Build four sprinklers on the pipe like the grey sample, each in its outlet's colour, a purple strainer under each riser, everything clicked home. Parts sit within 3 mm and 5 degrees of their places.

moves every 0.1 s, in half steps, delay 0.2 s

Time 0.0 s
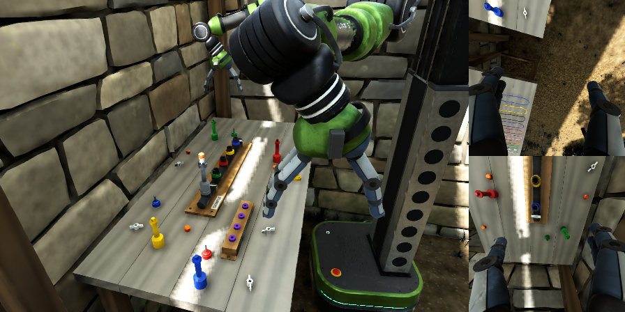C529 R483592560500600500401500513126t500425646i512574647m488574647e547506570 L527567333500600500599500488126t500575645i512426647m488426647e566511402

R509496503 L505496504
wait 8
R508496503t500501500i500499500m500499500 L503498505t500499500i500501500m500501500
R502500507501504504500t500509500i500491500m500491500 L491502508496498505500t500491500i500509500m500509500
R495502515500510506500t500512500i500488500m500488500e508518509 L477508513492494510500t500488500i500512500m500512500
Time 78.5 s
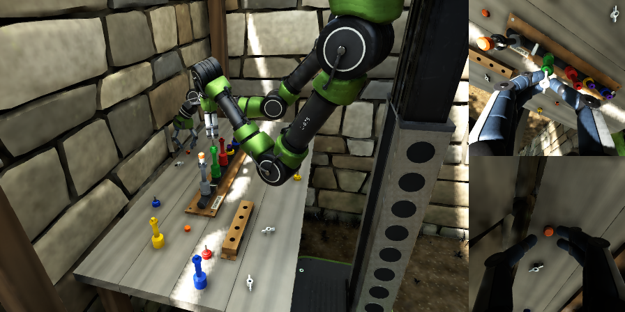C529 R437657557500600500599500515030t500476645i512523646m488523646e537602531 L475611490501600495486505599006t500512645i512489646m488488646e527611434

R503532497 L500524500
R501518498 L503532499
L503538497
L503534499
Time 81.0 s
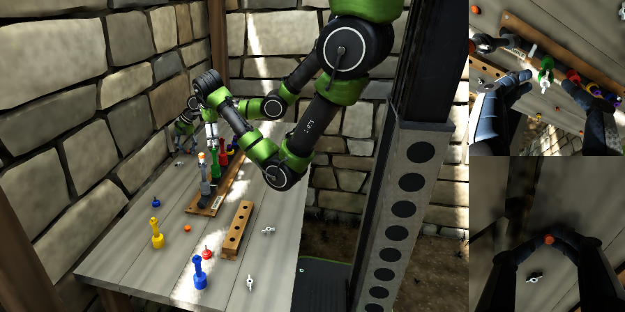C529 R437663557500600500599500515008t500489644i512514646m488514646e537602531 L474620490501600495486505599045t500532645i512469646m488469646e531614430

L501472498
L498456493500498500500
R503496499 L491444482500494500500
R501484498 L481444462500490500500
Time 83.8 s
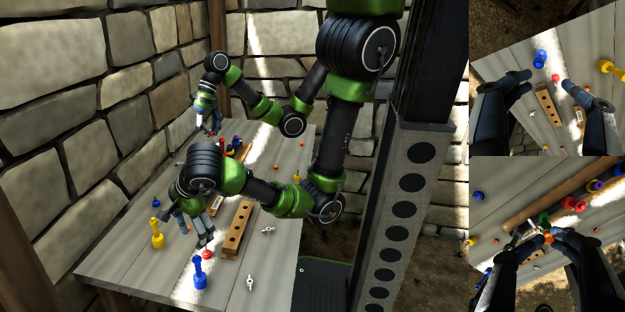C529 R474610490505600506567493574007t500489644i512513646m488513646e547610507 L468630383500600500426500567045t500532645i512469646m488469646e548620402

hold
hold
hold
hold
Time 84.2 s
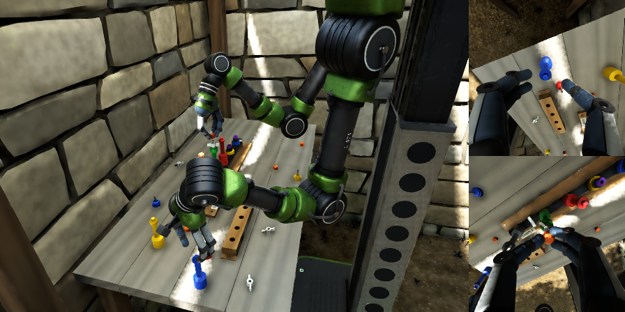C529 R474611488505600505567493574008t500488645i512513646m488513646e548611507 L468635379500600500426500567045t500532645i512469646m488469646e549620402

hold
R503498503 L503498505
hold
hold
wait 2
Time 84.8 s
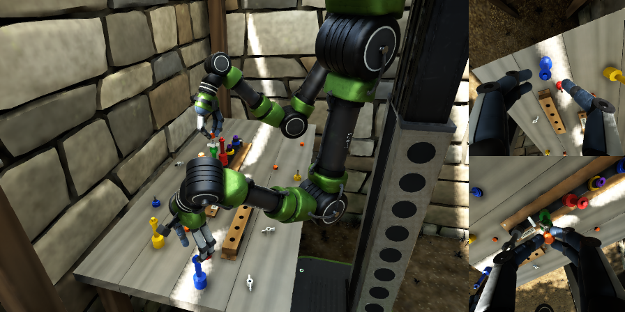C529 R474611489505600505567493574008t500488645i512513646m488513646e548611507 L469635379500600500426501567045t500532645i512469646m488469646e549620402

R504506501501500504500 L504520501
R504514501501500509500 L504544501
R504522501 L503574503
R502524501 L503594503
R502520501 L504602501
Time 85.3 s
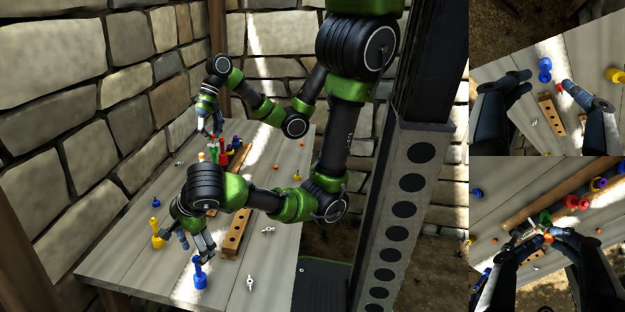C529 R474612489502600506567494574008t500488645i512513646m488513646e549611507 L469639379500600500426501567045t500532645i512469646m488469646e550621402

R502516501 L504596501
L502574501
L502548501
Rt500514494i500486494m500489495 L502524501
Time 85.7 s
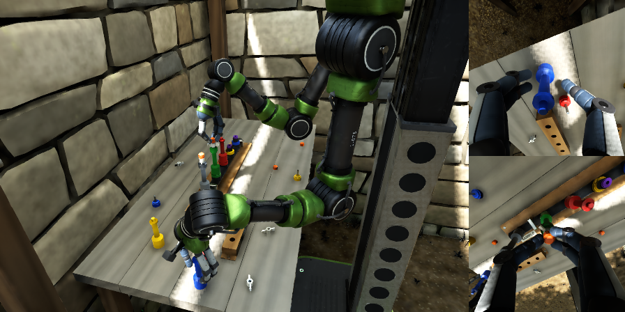C529 R474615489501600506567495574008t500488645i512513646m488513646e552613507 L469655380501600500426501567045t500532645i512469646m488469646e556621405

Rt500516492i500484493m500487494
Rt500518491i500483492m500486494
hold
hold
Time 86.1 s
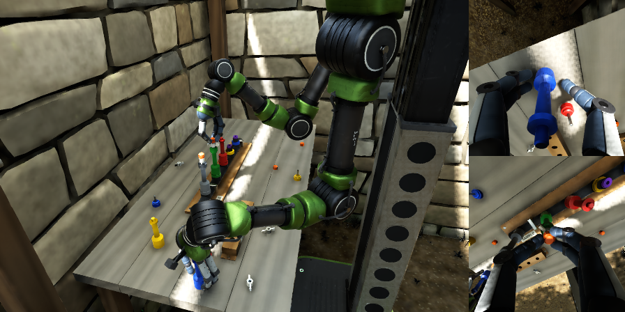C529 R474615489501600506567495574007t500488644i512513646m488512645e552613507 L469660380500600500426501567045t500532645i512469646m488469646e557621406

Rt500509497i500491497m500493498
R501500503t500499500i500500501m500499500
Rt500498500i500501500m500501500
Rt500498500i500503500m500503500
Rt500497500i500504500m500504500
Rt500491500i500508500m500509500
Rt500482500i500517500m500519500
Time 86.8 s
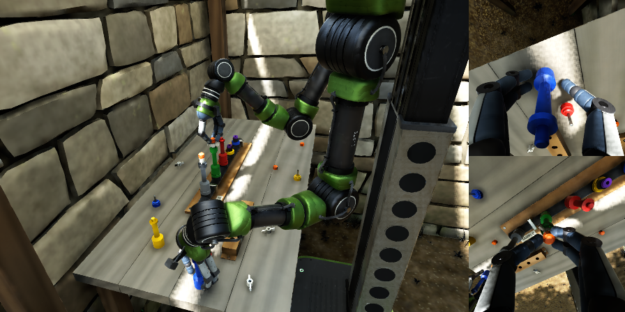C529 R474615489501600506567495574011t500486645i512515647m488514646e552613507 L469660380500600500426500567045t500532645i512469646m488469646e557621406

R504498501i500514500m500516501
Rm500510501
hold
R504502501497500501500t500498501
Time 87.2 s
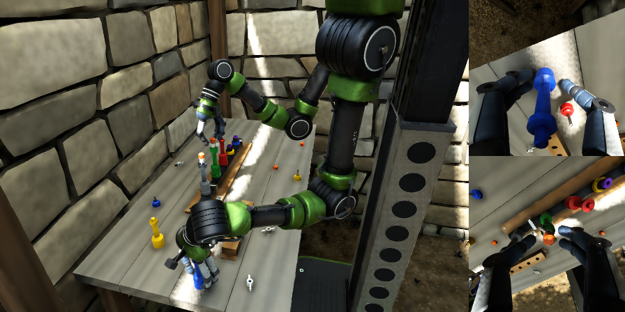C529 R474616489501600506567495574040t500471645i512528647m488529646e552613508 L469660380500600500426500567045t500532645i512469646m488469646e557621406

R503508503
R505522504493500502500
R504536506491500501500
R506554506491500501500
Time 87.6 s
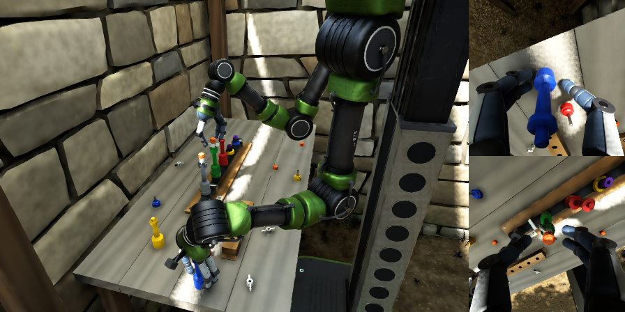C529 R474616489501600505567496574048t500467646i512532647m488532647e553613508 L469660380500600500426500567045t500532645i512469646m488469646e557621406

R504568506493500502500
R505576504
R504574501
R502562501
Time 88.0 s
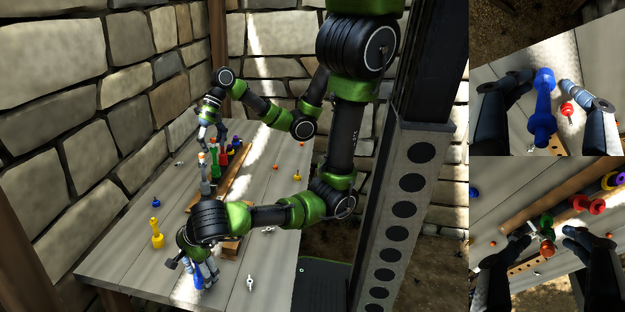C529 R475624489500600501567499574048t500467646i512532647m488532647e558615509 L469660380500600500426500567045t500532645i512469646m488469646e557621406

R502550501
R502538501
R504532501
R504526501
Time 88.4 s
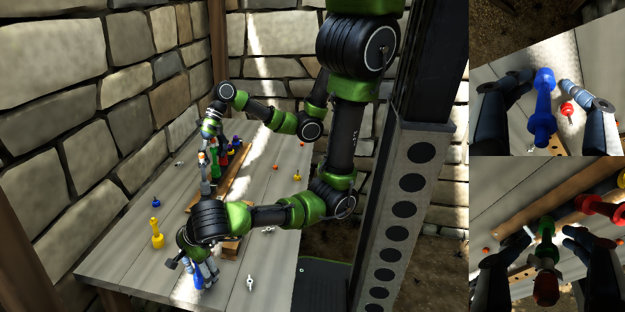C529 R475635489500600500567500574048t500467646i512532647m488532647e564617510 L469660380500600500426500567045t500532645i512469646m488469646e557621406

R504526501
R504530501
R503532503
R503534503 L499500502
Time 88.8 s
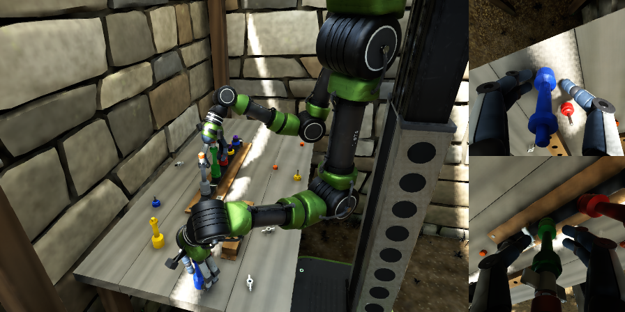C529 R475638489499600500567501574048t500467646i512532647m488532647e565618510 L469660380500600500426500567045t500532645i512469646m488469646e557621406

hold
hold
hold
R506496502 Lt500496500i500504500m500505500
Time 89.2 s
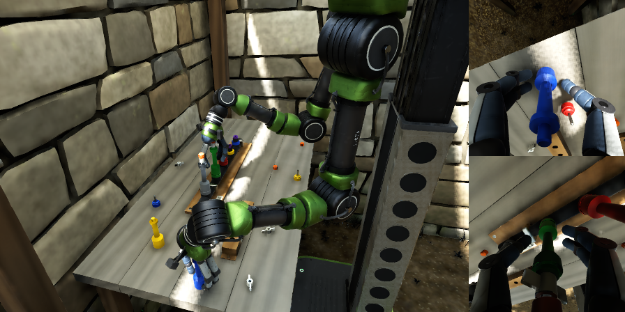C529 R474639489498600499567502574048t500467646i512532647m488532647e565618510 L469660380500600500426500567045t500532645i512469646m488469646e557621406

R506462502
R504428501 Lt500496500
R502402501 Lt500496500i500504500m500505500
R506388502 Lt500496500i500504500m500504500
R507384504 Lt500496500m500504500
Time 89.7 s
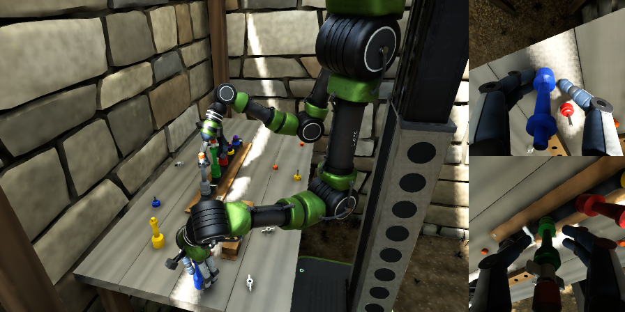C529 R474634489500600500567500574048t500467646i512532647m488532647e563617510 L468660380500600500426501567038t500528645i512472646m488473646e557621406

R513398517 Lt500496500i500504500m500504500
R523420533 Lt500496500i500504500m500504500
R537448559 Lt500499500m500505500
R551468582500504500500 L502496501t500495499m500504499
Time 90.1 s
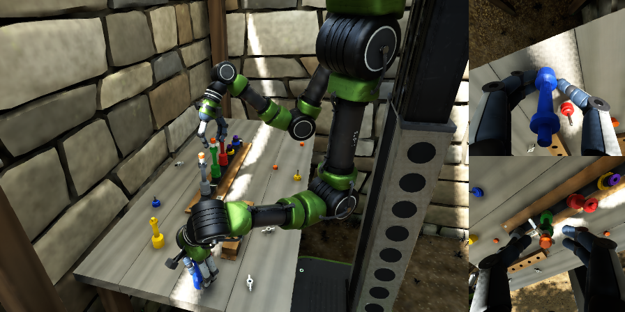C529 R475616490499600500567501574048t500467646i512532647m488532647e555614509 L469660380500600500426500567030t500524645i512476646m488478646e558621406

R562492605500514500500 L504484501t500481493i500513496m500514495
R567510617501524498500 L503466503t500469484i500523491m500523490
R567526621501532498500 L505444510t500466482i500527489m500527488
R565536621501536498500 L508430520i500528488m500528487
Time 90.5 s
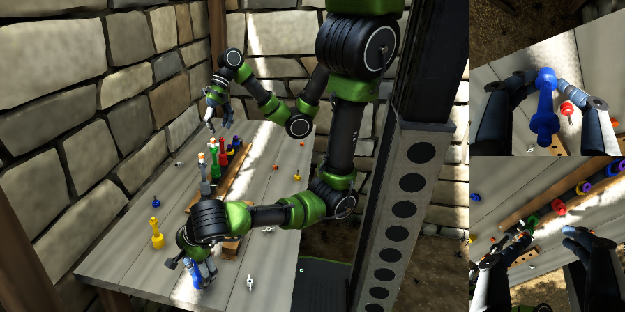C529 R482609502499600500569501572048t500467646i512532647m488532647e556615514 L469659380500600500426500567026t500522645i512478646m488480647e557621406

R564542620500540500500 L518428540t500469484m500529487
R564544618500540500500 L528434562
R564546618502540501500 L538446588
R566546619503540499500 L544458609500502500500
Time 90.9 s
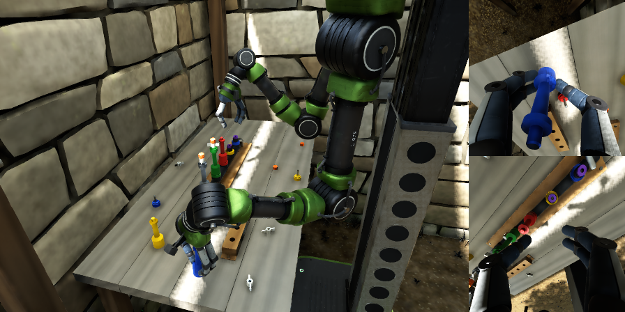C529 R493614522500600499582501558048t500467646i512532647m488532647e568618518 L470649382500600499426500567023t500519644i512478646m488480646e557621406

R569546617503538499500 L548470623500508500500
R571544616501534498500 L548478630500516500500
R572542614500530500500 L547484631500522500500
R574538613502528501500 L545486631501528498500
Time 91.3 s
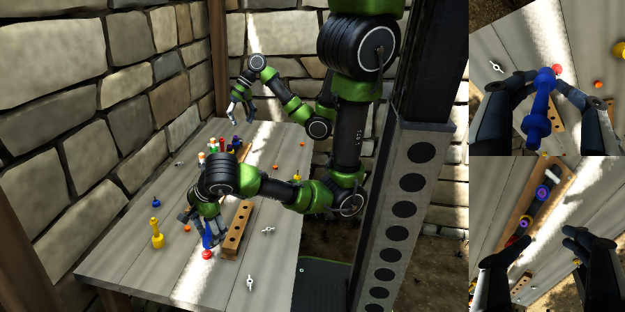C529 R503622542500600499593500537048t500467646i512532647m488532647e580620518 L476642399500600499426501568023t500519643i512478646m488480646e565621408

R579532612502524501500 L543486632503532499500
R584526610503520499500 L540484633503536499500
R588516603503514499500 L538484635501538498500
R588506592 L536484634501540498500
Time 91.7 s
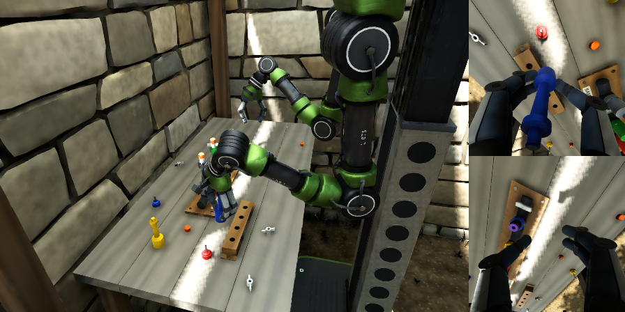C529 R515629561499600499598501521048t500467646i512532647m488532647e586621517 L484639421500600498437502578023t500519643i512478646m488480646e572620406

R582494578 L533484635501544498500
R571486559 L531482635500546500500
R553488538 L531482637500546500500
R535494520 L529482636501546498500
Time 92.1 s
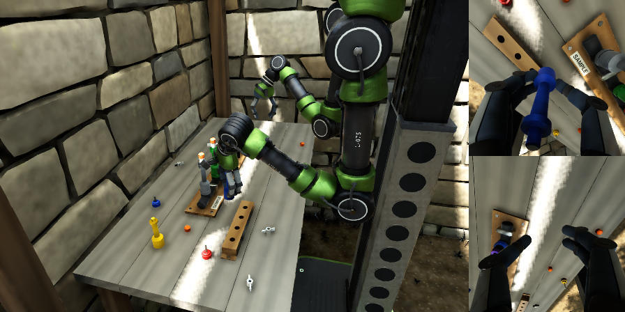C529 R530631578499600499599501515048t500467646i512532647m488532647e587621519 L489636444501600497456503590023t500519643i512478646m488480646e568621403

R520500509 L526482637501546498500
L524480638501548498500
L522480638500546500500t500470485i500529487
L519482639500546500500
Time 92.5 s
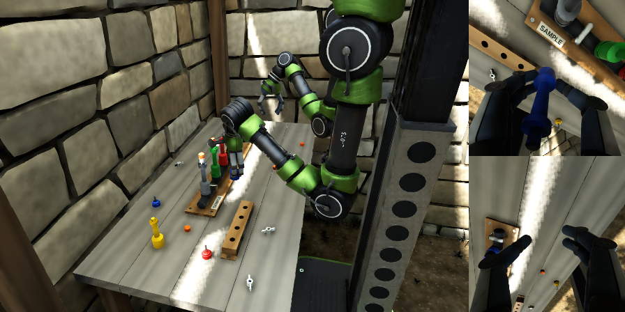C529 R537629583499600500599501515048t500467646i512532647m488532647e587621521 L494634467500600496481504598023t500519643i512478646m488480646e558621408

L517482638500544500500
L514484637501542498500
L511484638501538498500
L509486638500534500500
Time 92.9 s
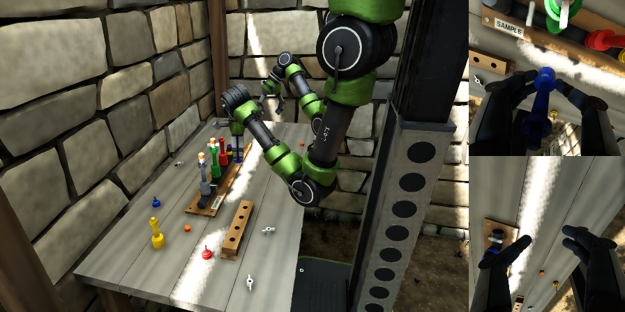C529 R537630583500600500599500515048t500467646i512532647m488532647e587621521 L497631490499600495508505600023t500519644i512479646m488480646e546619421

L507490639502530501500
L503492638502526501500
L497496636502520501500
L493500635
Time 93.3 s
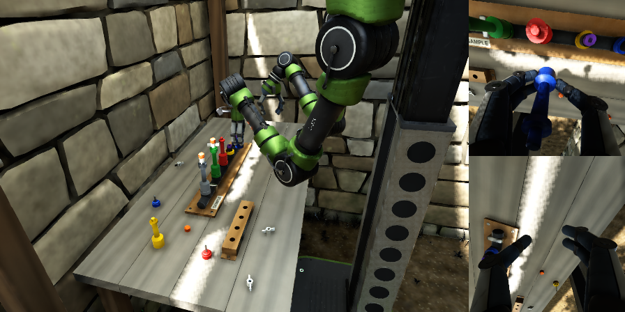C529 R537630583500600500599500515048t500467646i512532647m488532647e587621521 L499629514498600494529506596023t500519644i512479646m488480646e538614437

L488508631
L486516624
L482522606
L483526585
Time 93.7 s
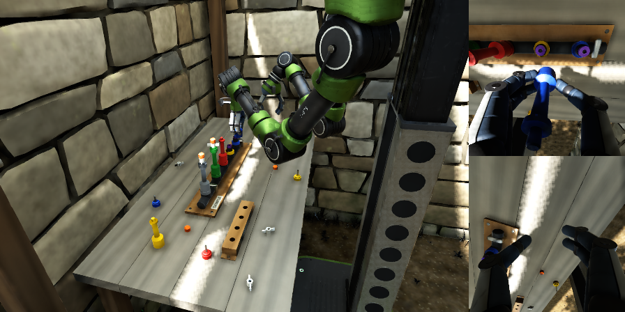C529 R537630583500600500599500515048t500467646i512532647m488532647e587621521 L498629537498600494537506593023t500519644i512479646m488480646e533604454

L483528558
L489528534
L493520515
hold
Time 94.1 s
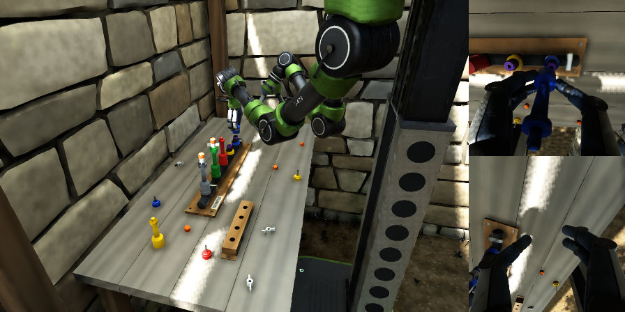C529 R537630583500600500599500515048t500467646i512532647m488532647e587621521 L495633553498600494537506593023t500519644i512479646m488480646e529595465

hold
hold
hold
Lt500471486m500529486
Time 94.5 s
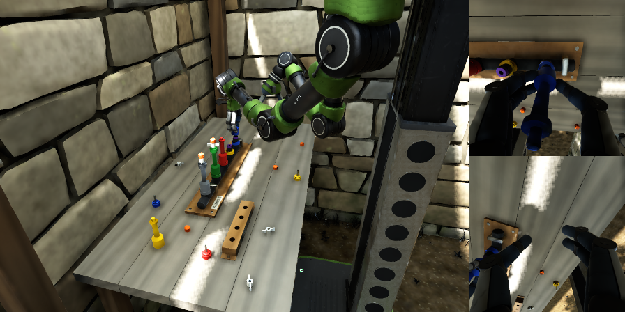C529 R537630583500600500599500515048t500467646i512532647m488532647e587621521 L494636555498600495537505593023t500519644i512479646m488480646e529594466

hold
R500498494 L502498494
hold
hold
hold
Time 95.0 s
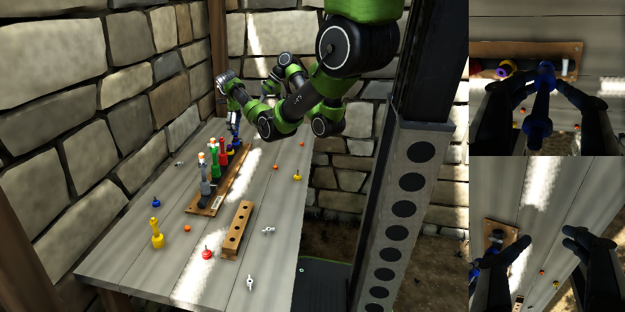C529 R537630583500600500599500515048t500467646i512532647m488532647e587621521 L494636555498600495537505593023t500519644i512479646m488480646e529594465

hold
L501506496498500499500
L501514496497500497500
L501520496
L501522496
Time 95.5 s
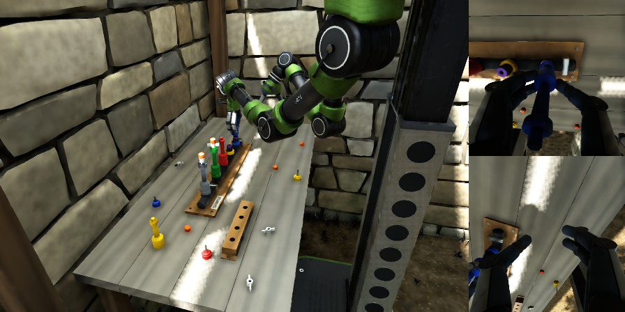C529 R537630583500600500599500515048t500467646i512532647m488532647e587621520 L494636555498600495537505593023t500519644i512479646m488480646e529594465

L501530496498500499500
L501536496
L501540498
L501538498
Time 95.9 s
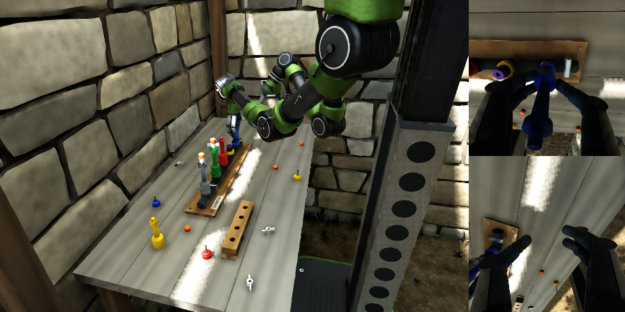C529 R537630583500600500599500515048t500467646i512532647m488532647e587621520 L494640554499600494537506593023t500519644i512479646m488480646e528594465

L501536496
L501536496
L501536496t500469483i500527489m500527488
L499532496
